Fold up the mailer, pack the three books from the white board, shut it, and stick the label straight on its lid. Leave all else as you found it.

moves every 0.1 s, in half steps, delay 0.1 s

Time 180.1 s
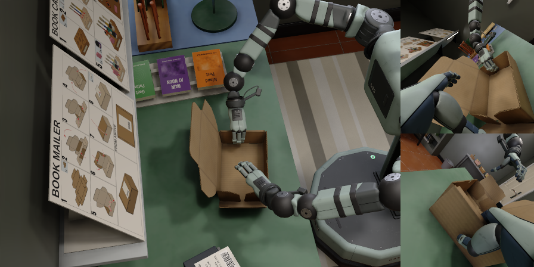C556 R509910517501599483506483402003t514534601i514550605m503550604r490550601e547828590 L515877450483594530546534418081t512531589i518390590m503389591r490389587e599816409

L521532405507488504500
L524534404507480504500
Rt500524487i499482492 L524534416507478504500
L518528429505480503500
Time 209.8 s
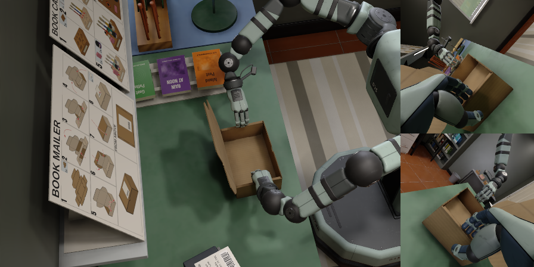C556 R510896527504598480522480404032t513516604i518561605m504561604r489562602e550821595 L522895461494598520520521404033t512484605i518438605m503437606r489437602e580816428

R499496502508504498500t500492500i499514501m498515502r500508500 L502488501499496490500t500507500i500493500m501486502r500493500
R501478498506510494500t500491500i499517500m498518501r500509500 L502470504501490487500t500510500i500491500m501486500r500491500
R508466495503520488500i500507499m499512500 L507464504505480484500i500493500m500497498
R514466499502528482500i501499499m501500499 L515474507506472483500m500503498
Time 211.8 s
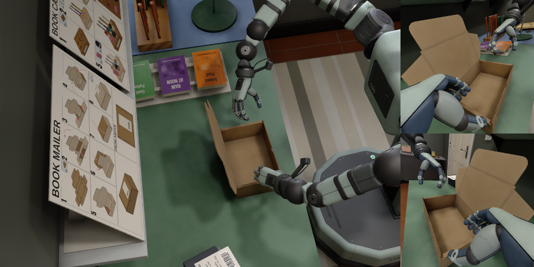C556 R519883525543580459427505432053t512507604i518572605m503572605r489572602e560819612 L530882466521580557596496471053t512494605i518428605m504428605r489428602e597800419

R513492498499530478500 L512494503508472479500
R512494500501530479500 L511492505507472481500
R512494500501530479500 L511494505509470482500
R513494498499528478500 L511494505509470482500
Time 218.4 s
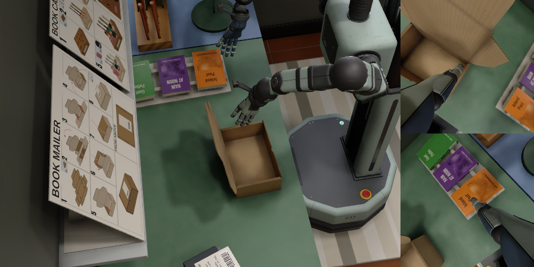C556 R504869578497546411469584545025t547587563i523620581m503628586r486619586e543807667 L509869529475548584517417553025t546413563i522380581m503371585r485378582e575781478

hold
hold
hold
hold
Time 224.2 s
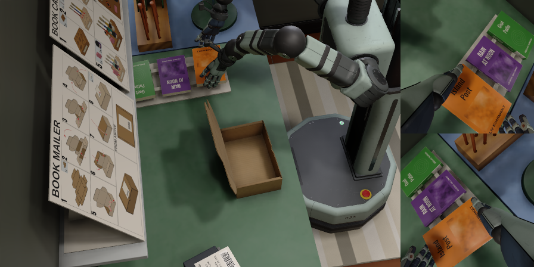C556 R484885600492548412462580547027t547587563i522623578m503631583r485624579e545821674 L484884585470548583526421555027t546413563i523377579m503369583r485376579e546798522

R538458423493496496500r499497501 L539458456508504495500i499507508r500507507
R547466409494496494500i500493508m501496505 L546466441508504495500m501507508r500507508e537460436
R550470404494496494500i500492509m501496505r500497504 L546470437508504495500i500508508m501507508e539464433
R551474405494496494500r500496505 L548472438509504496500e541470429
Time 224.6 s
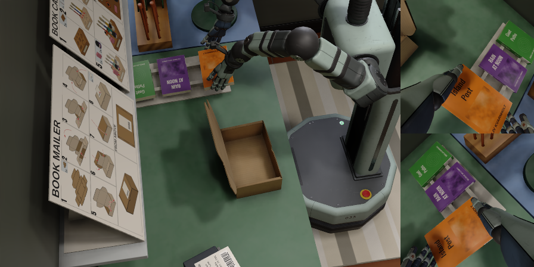C556 R492877585493548413465581547029t547587563i523624576m504632581r485625576e542814667 L492877570472549582522420555026t546413563i522378580m503370585r485378581e553790510

R552474408494496494500m501495507r500495506 L548474441510504495500
R552474408493496493500i500490511m501494508 L548474441m502507507r501507507
R550474407493496493500i499489512m501493509r499494507 L546474441509504496500
R545476415493496493500i499489512m501490511r499494508 L540476450509504496500i500508508
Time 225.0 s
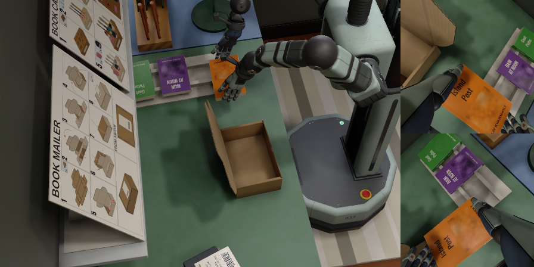C556 R501873570495550413469582549028t547587563i523624577m504632581r485624577e537806656 L501872554473549583518418555026t546413563i523378580m503371585r485378581e563784496

R538480427491496495500i499488513m500490511e485486460 L534480464509504496500
R525488452m500490511r499494508 L519488488
Ri499489511m500490510
R506498483i499489512m501490511r500494507 L502498520
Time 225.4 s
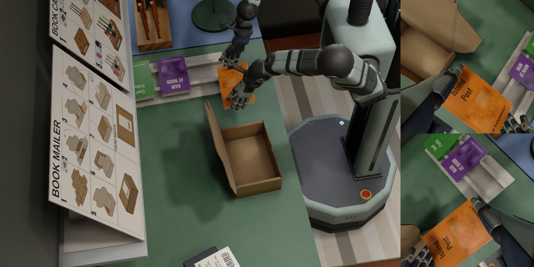C556 R505871562496550414470582549027t547587563i523623578m504631584r485623579e536803650 L505870546475550583516418555026t546413563i523378579m504371585r485378581e569783490

Ri499488512m501490510r500495506 Li499508509r500507508
Rm501490510r500495506 Lm501508508
Ri499488512
R507496481i499488512r500494507 Li499510511r500509509 B496506500
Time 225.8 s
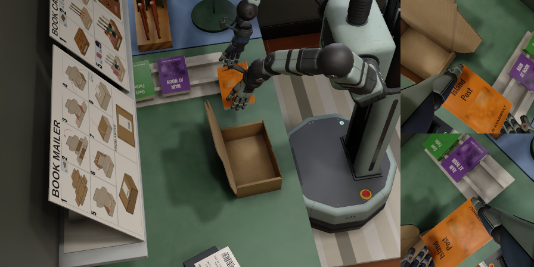C556 R505871562496550414470582549026t547587563i523622580m504629585r485623581e536803650 L505870546475550583516418555026t546413563i523378579m504370585r485377580e569783489

Ri499487512m501490510 B489516500
B481528500
Ri499487512 Li499511511 B474538500
B469545500
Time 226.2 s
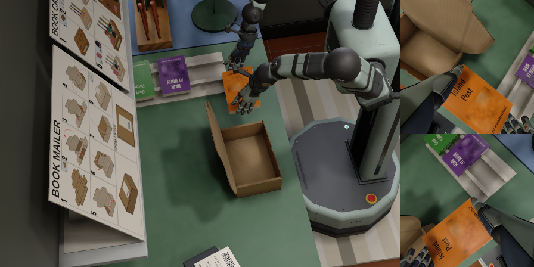C556 R513871553496550414471582549025t547587563i523621581m504629586r485622582e544803640 L514870537475551582516418555026t546413563i523378580m504371585r485378581e578783480

Lm501508508 B465550500
Ri499487512 Lm501508508 B465551500
Lr500509509 B466549499
Rm500491509 Li499511510m501508508 B469544500
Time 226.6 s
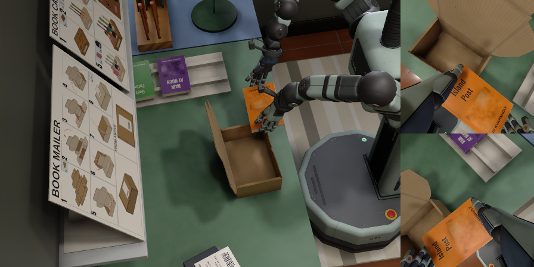C556 R531871534496551414470582550025t547587563i523621581m504628586r485622582e562803621 L532870517475551582516418555026t546413563i523378580m504371585r485378581e595783461

B475536500
B481528500
Rr500495505 Li498511511 B489517500
Li498512511m501508508
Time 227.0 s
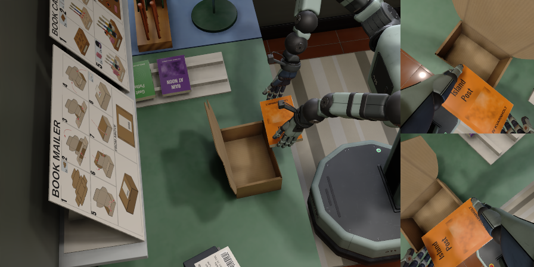C556 R541870522496551414470581550025t547587563i523621581m504629586r485622582e570803611 L541870506474550582516418555025t546413563i523379580m504371586r485378582e604783451

Rr500494505
Rm501491508 Lr501509509
Ri499487513 Li499512511
Rr500493506 Li499512512
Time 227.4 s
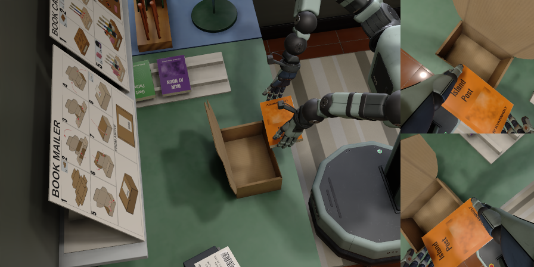C556 R540871523496551414471582550025t547587563i523621581m504628586r485621582e572803610 L541870507475551582516418556025t546413563i522379581m503372586r485379582e605783450

Rm500491509r500494506 Li499513512m502507508
Ri498488512m500492508 Lr501508508
Ri498487513 Li499513512
Ri498487512m501491509r500495506
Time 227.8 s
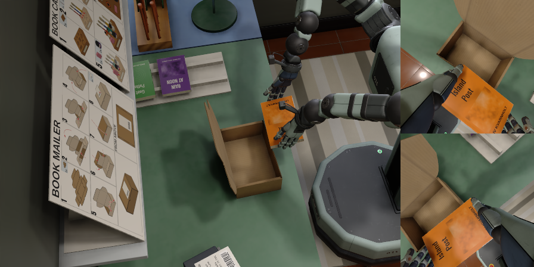C556 R541871523496551414470582550025t547587563i522621581m503628586r485621581e572803610 L541870506475551582516418555025t546413563i523379581m504371586r485379582e605783449

Ri499486513 Lm501509509
Rr501494506
Ri499488511m501493508r501495506
Ri498488510m501493507r500496504
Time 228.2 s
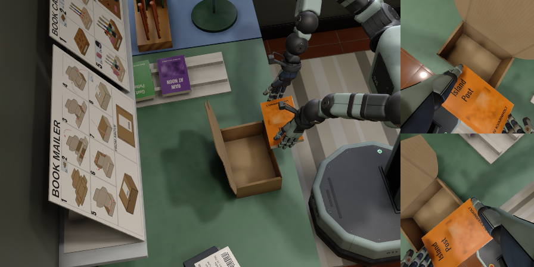C556 R541871523495551414470581550024t547587563i523619583m504627587r486620583e572803610 L541870506474551582515418556025t546413563i523379581m504371586r485379582e605783449

Ri498488510m500494507r500497504 Lm501509508r500507507
Ri498488510m500495505
R502498471488494500500i498489509r500497504 L495496520511504505500m501507507
R484498457487492502500i499490508r500496504 L478498505510502506500m502507506
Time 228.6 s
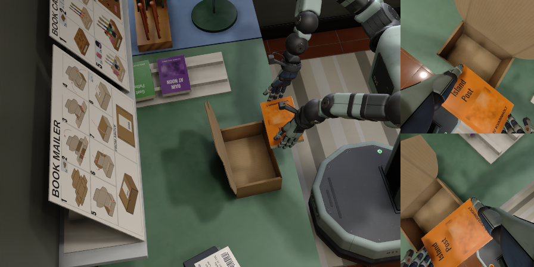C556 R540871522495551414470581550024t547587563i522620583m504628587r485621583e571803609 L541870505474551582515419556025t546413563i523379581m503372586r485379582e605783450

R466500441488492504500i499491507m500496504r500496504 L459500491509502508500
R448502428490490505500i499492507m501494506r500494506 L442502476510500511500m502507507
R439502420489490507500i499492507m501494506r500496504 L434502466510500511500i498513512r501507507
R437502419489490507500i499490508m501493507r500496504 L433502464509500512500
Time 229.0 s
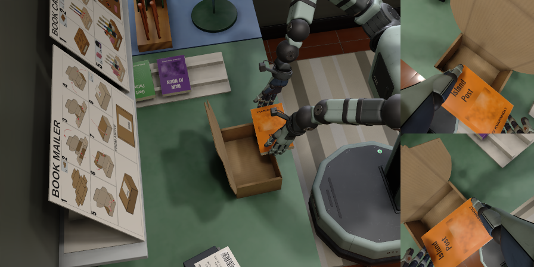C556 R529872513496551414465580549026t547587563i522622580m504630585r485623581e566804599 L530870497469551580518420557025t546413563i523380581m504372586r485379582e602786447

R442508422489490507500 L437508468507498511500i498513512
R453520431490492508500i499490508m501492508r501495506 L445522478506498509500m501506506
R466534444491494506500i499490509r501494507 L460536489505500508500
R485548460493496503500i500490510m501491509 L479550508504502505500m501505505
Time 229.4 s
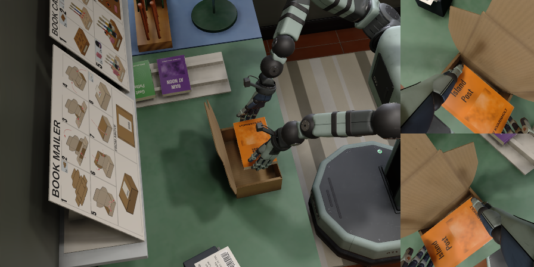C556 R517876503496551414460578548026t547587563i522621578m504630584r485623580e561808586 L518875487464551578519422560024t546413563i523380582m504372587r486379582e596791446

R499556471493496503500i500490511 L493558519503502502500i498512511
R506558478494496501500i500489511 L499560525503502502500r500506506
R508560479494498501500i499489511r501494507 L499560525m500504505
R508560479496498500500i499489511m501491509r501494507 L500560523504502500500
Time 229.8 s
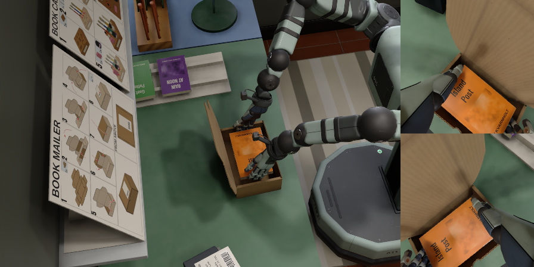C556 R515889502495554416459576551025t547587563i523621579m504629585r485623581e558814582 L517888487462554576519424563024t546413563i523380582m504372587r485379582e589797448

R509552482496498500500i499489511r501494506 L500552519504502500500i498511511m500504504
R507538488494498501500i499489511r500495505 L502538515r500505506
R505524496497498501500i499489511r500495505 L503524511503502502500i498511510
R503516499503500502500r500495504 L502516504496498500500i498509509m501503503r500505505
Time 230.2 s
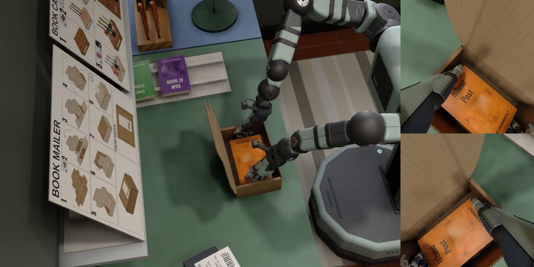C556 R515898502494555417459574553023t547587563i522619582m504626588r485620583e557818580 L517897486462555575518425564024t546413563i522381583m503373588r485379583e585801448

R501512503506502501500i499490509m500495505 L503512499492498498500m501501502r501504504
Ri499492507m500496504 Li499508506m501499499r501502502
R501502498500500500500i499493506m500497503r500502499 L501502503502500501500i500507505m500501500r501500500
Ri500495505m500499501r500503498 Li501504503m500498498
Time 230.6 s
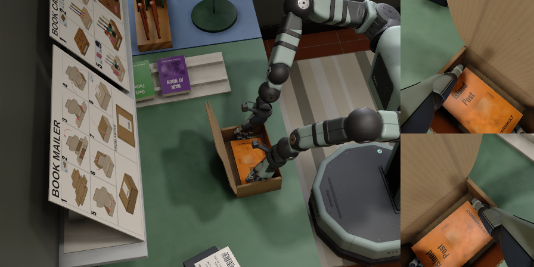C556 R515900503492559420459571557018t547587563i522614588m504622593r485616587e557818578 L517898485461559571516428568020t546413563i521385587m504376591r485383587e584801451

Ri500496504m500500499r500504497 Li501504503m499496495r500499499
Ri500498502m500502498r500503496 Lm499495494r500497496
Ri500499501m500503498r500503497 Li501503502r500497496
Ri500499501m500504497 Li501504504
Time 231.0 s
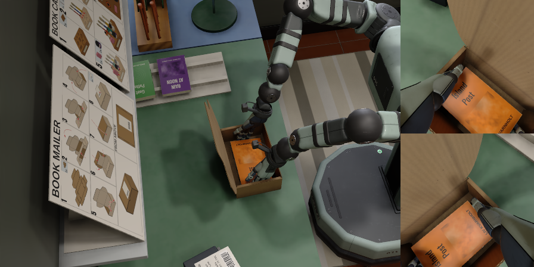C556 R515900503492559420459572557020t547587563i522615587m504624591r485621583e557818577 L517898485461558571516428568022t546413563i522384586m504374589r485381585e584801451

Ri500499501m500505495 Li501504503
Ri500499500m500503497 Li501503502m500501500r500498498
Ri501500500m500503497r500500499 Li500501501r500498498
Rm500502497 Li500499499m500497496
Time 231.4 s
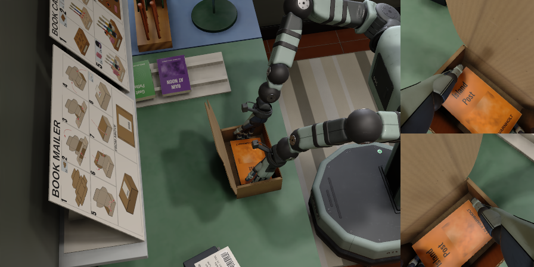C556 R515899503492559420459572557023t547587563i522617585m504628587r485622582e557818578 L517898485461558572516428567021t546413563i522384586m503375591r485378582e584801451

Ri501501499m500502497r500499500 Li500498499
Rm500502498r500501500 Li500498499m500495494
Rm500501498 Li500498499m500496495
Ri500502498m500501498 Li500498498m500497496
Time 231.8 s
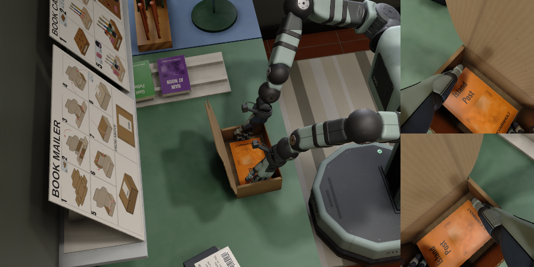C556 R515899502492559419459572556024t547587563i523618584m504629586r485622581e556818578 L517898486461558572516428567023t546413563i522381584m503373588r485378581e584801451

Lm500501500r500500501
Rm500501499
Rr500500499 Lr500501501
R501498503i500501499 L502498501i500500499m500496495r500501500
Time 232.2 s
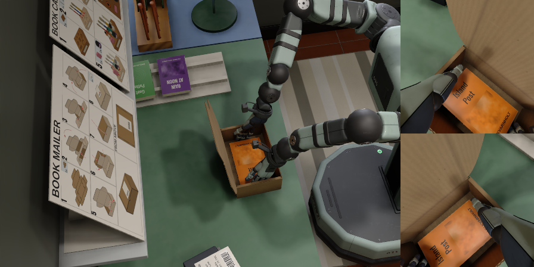C556 R515899502492558419459572556025t547587563i523620582m504629586r485622582e556818578 L517898486461558572516428567023t546413563i523380583m503376591r485378582e584801451

R502476501r500499500 L502480501
R502450501i499500500 L502458501r500499499
R503430502e516462512 L504438500i500501500r500499500
R505418503i500499500r500501500e519460512 L504426500
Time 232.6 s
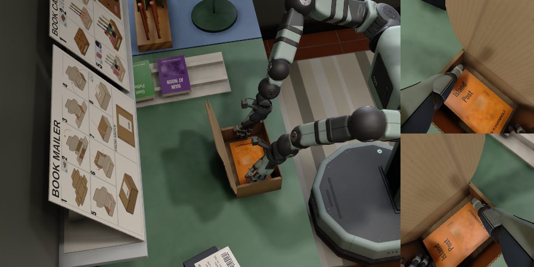C556 R515890502492559419459572556025t547587563i522621582m504629586r485621582e558813579 L517890485461558572516428567022t546413563i522382585m503374589r485378582e588796450

R503414502 L502422501i500497496r500501500
R506418506498500499500 L503426502
R525438525495500497500 L517436510501502498500
R550464549493500493500 L536450522507506497500r500501500
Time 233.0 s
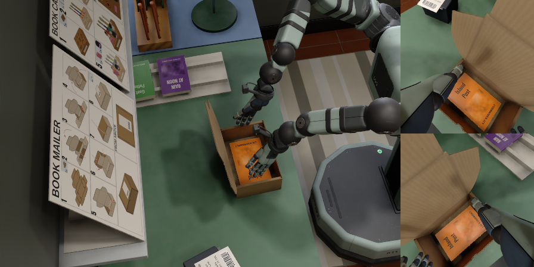C556 R516875503492558419460573556025t547587563i523620581m504629586r485622582e562806581 L517876486461558572516428567022t546413563i522382585m503374589r485380585e594790450

R562482567491500492500 L557468537510510495500r500501500
R566492571489500491500r500500499 L570486543513510494500r500497496
R568498572489500491500 L576496544516510493500i500501500
R567500570489500491500r500500499 L574498543516510493500i500498497
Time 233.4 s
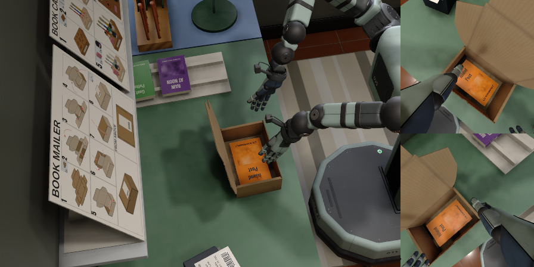C556 R531871519495551414465580550025t547587563i523620581m504629586r485622582e569804604 L532870495469552580517421559022t546413563i522382585m503374589r486382586e604785446

R558500562491500492500r500500501 L566498538513510494500
R548500548494500491500r500500501 L552498530509508496500
R528500527 L531500519507506497500
R509502508r500500499 L510502506503502499500
